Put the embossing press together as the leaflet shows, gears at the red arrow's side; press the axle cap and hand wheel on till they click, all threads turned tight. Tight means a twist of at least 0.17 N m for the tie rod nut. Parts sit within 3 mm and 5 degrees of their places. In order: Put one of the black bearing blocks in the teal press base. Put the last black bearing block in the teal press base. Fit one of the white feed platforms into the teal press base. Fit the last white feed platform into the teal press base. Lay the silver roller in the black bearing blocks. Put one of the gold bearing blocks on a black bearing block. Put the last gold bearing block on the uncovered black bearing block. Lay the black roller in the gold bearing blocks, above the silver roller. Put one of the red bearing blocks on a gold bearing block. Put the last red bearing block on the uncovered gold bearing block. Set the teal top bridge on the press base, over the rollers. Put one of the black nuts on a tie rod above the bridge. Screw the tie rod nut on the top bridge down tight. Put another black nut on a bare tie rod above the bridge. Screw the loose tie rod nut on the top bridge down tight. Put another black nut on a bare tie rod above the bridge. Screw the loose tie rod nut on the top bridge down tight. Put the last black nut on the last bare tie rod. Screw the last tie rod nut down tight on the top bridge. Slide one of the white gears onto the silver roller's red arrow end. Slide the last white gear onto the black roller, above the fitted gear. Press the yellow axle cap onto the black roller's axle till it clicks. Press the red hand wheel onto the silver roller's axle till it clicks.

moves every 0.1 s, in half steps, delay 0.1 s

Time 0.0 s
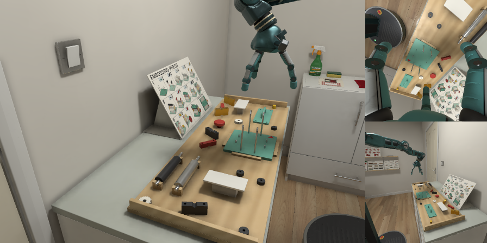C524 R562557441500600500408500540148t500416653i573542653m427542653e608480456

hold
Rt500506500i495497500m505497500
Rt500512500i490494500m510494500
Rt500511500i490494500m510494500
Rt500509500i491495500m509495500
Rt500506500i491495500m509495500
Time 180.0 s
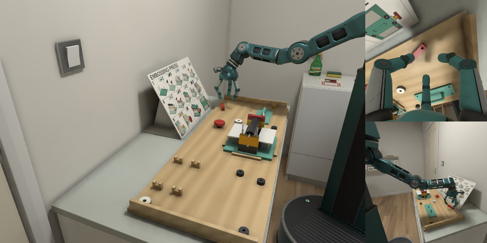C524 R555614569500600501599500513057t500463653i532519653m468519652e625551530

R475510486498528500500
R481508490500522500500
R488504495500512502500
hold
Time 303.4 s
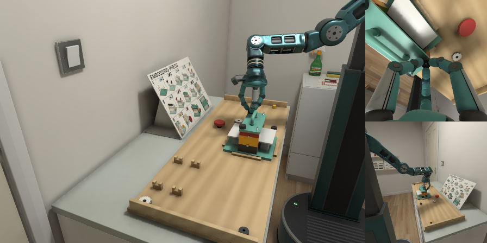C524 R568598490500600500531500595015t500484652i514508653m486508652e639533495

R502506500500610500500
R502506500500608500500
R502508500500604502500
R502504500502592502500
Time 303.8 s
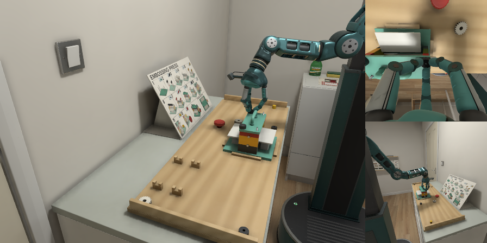C524 R568598490501600500590499544015t500484652i514508653m486508653e650540491

R502496500502556502500
R500490500500510502500
R500492500500456500500
R500496502500416500500
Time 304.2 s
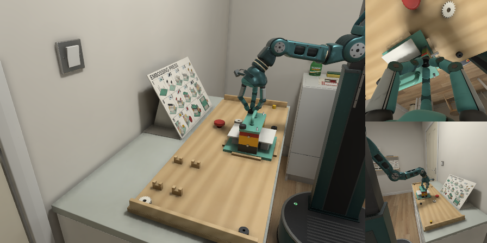C524 R568597490500600500598500519015t500484652i514508653m486508653e651541490

R498498502500398500500
R498498500500394500500
R498498500500392502500
R498500502498392502500
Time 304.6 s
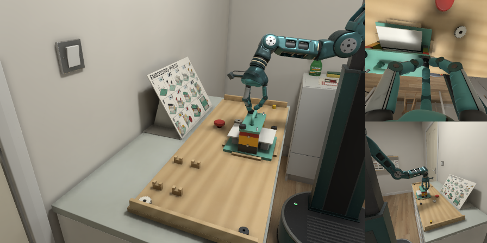C524 R568597490500600501558499582015t500484652i514508653m487508653e642535495

R498500500498392500500
R498500500500400498500
R498506500500438500500
R500514500500486500500
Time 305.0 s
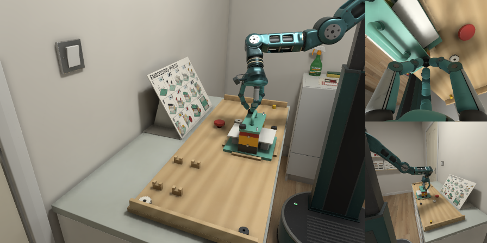C524 R568597490500600500486500599015t500484652i514508653m487508653e628522497

R502512500500538500500
R502508500500578500500
R502508500500600500500
R502508500500608500500
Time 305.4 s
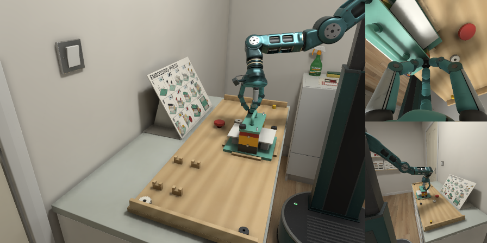C524 R568598490500600500511500599015t500484652i514508653m487508652e634528497

R502508500500610500500
R502506500500610500500
R502506498500608500500i500500499
R502506498500602502500m499500500
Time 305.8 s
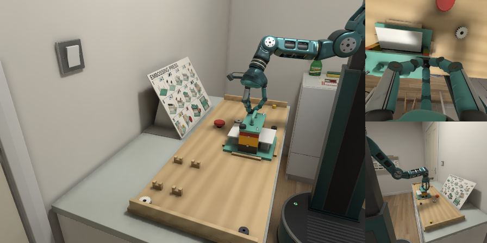C524 R568598490501600500580499560015t500484652i514508653m486508652e647538492

R500506500502574502500
R500506500502534502500
hold
hold
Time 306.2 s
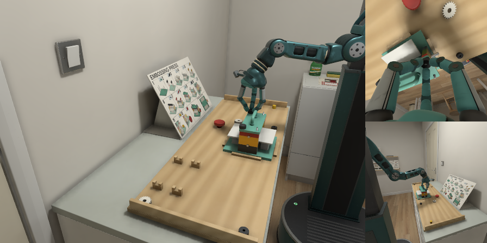C524 R568598490500600500599500512016t500484652i514508652m486508652e651541489

R502496500500502500500i499499500
R502488498500494500500
R500490498500458500500t500501500
R500496500500420500500
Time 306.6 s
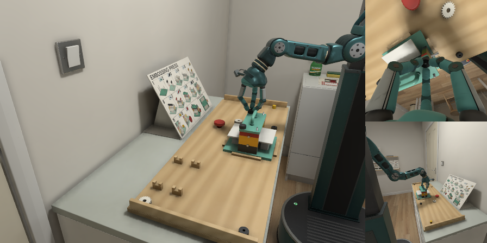C524 R568597489500600500598500518015t500484652i513508652m486508652e651541490

R500498502500400500500m501500500
R498498502500394500500
R498500502498392500500
R498500500498392500500
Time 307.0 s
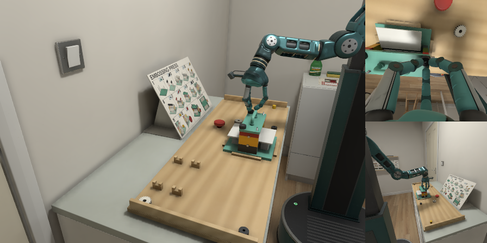C524 R568597490500600501559499581015t500484653i513508652m486508652e642535495

R498498500498392500500
R498500500500398500500
R500506500498434500500
R500514500498480500500
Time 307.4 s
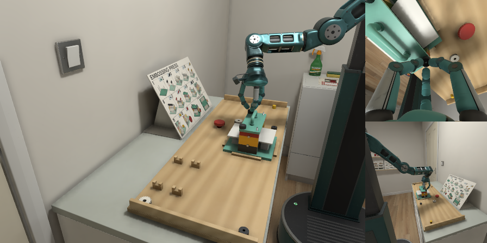C524 R568597489500600500487500599014t500484653i513508652m486508652e628522497

R500512502500534500500
R502508500502576498500i502501501
R504508500502598498500i502501502
R504508500500608500500
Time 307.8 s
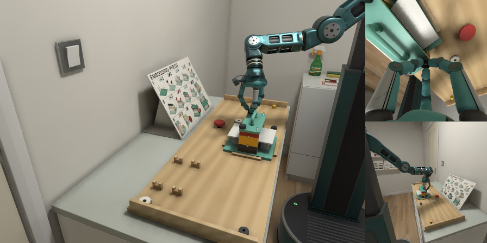C524 R568598490500600500519500598015t500484653i513507651m486508652e637531496

R504508500500610500500i502501502
R504508500500610500500
R504508498500608500500
R504508498500604502500
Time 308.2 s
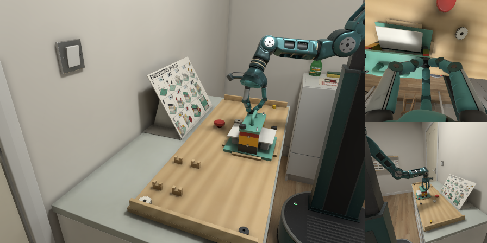C524 R568598490501600500584499554015t500484653i513508652m486508652e649539491

R502502498500578502500i502501501
R500492498502538502500
R500490500502488500500
R500494500500438500500i499500499
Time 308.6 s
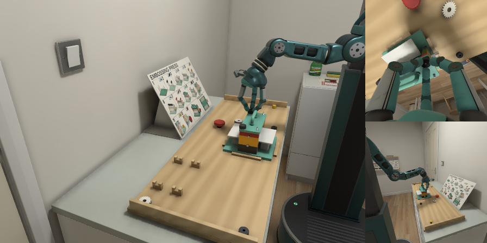C524 R568597489500600500599500513016t500484653i515509653m486508652e651541489

R500498502500406500500
R498498502500394502500i499499499
R498498500498392500500
R498498500498392500500
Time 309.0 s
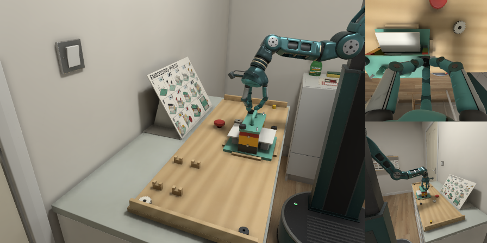C524 R568597490500600501567499574015t500484653i514508653m486508652e644536494

R498498502498392500500
R498500500500394500500
R498502500500414500500
R500510500498456500500
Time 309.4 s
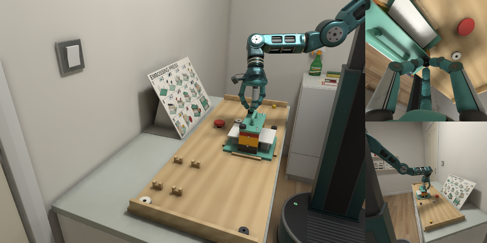C524 R568597490500600500494500600015t500484653i514508653m486508652e629523497

R502512500500506500500
R502508500500558500500
R502506500500590500500
R502506500500604500500
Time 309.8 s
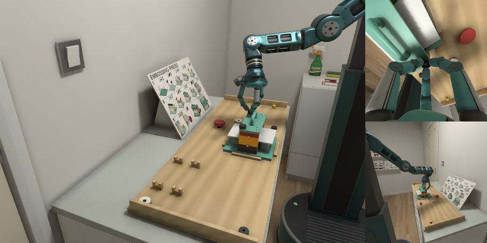C524 R568598490500600500501500600015t500484652i514508652m486508652e632526497

R502508500500608500500
R500506500500610500500
R502506500500610500500
R502506500500606500500
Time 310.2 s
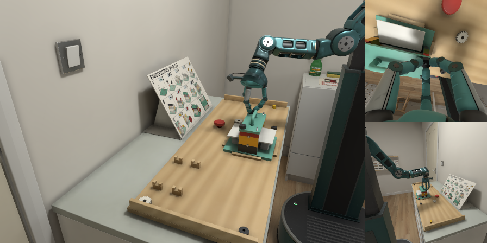C524 R568598490501600500579500562015t500484653i514508652m486508652e648539492

R500504500502594502500i499499500m500500501
R500498500502558502500
R500490500502516502500
R500490500500462500500
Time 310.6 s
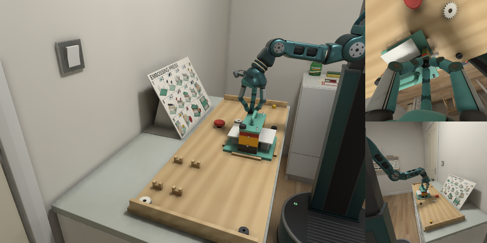C524 R568598490500600500599500513016t500484653i514508653m486508653e651541489

R500496500500418500500
R500498500500398500500i501500500m500500499
R498498500500394500500
R498498502498394502500
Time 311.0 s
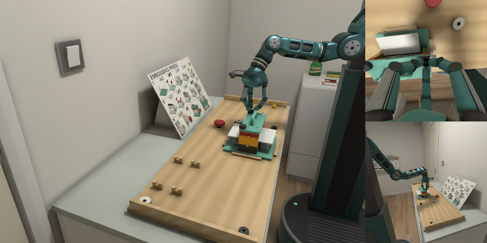C524 R568597490501600501574499567014t500484653i513508652m486508653e645537493

R498500502498392500500
R498500500500392500500
R498498500500398500500
R500506500498434500500
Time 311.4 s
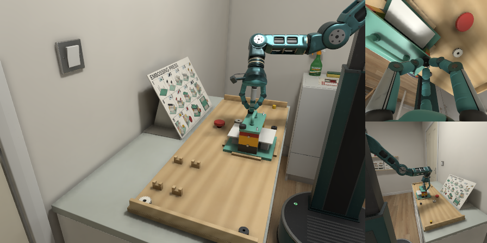C524 R568597490500600501502499600015t500484653i514508652m486508652e631525497

R500514500498480500500
R500512500500534498500
R502506500502576498500
R502506500502598500500
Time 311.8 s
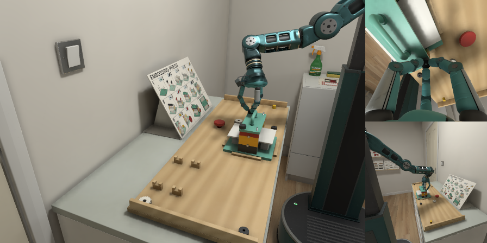C524 R568598490500600500501500600015t500484653i513508652m486508652e633527497

R502508500500608500500
R502506500500610500500
R502506500500610502500m501500501
R502506500502608502500
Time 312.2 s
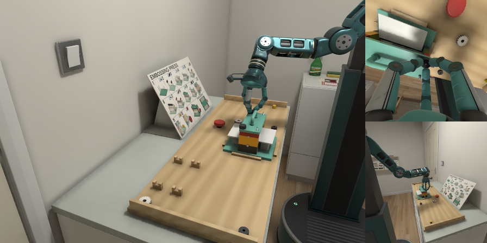C524 R568598490501600500564499577016t500484653i514508652m486508652e644536494

R502506500502604500500
R500506500500578502500
R500506500500538502500
hold
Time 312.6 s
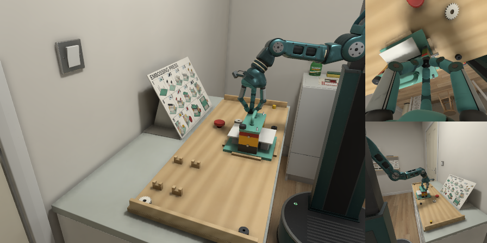C524 R568599489500600499599500513016t500484653i514508652m486508653e651541489

R500506502
hold
R500500502t500495499i504502500m496503499
R502492502t500490499i508505500m491505499
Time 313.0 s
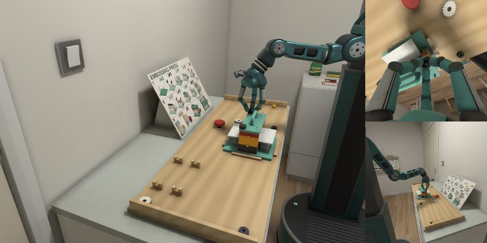C524 R568599489500600500599500511016t500484653i514508652m486508653e651541489

R500490502500482500500t500489499i509505500m490506499
R500494500500446502500t500494500i505503500m494503500
R500498500500422502500t500499501i501501500m499501500
R500498500500416500500
